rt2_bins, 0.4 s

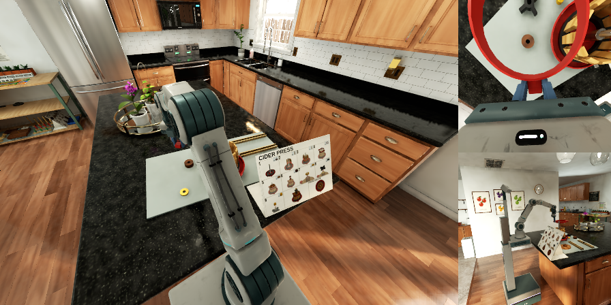R 638 0 246, 6 -4 -100, -65 -76 -1, 28. Base. Head -31 41. Camera -4 107 718, 65 -39 -66, -51 -86 0

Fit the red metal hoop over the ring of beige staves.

0 113 98 173 130 128 67 255 128 128 128 128 128
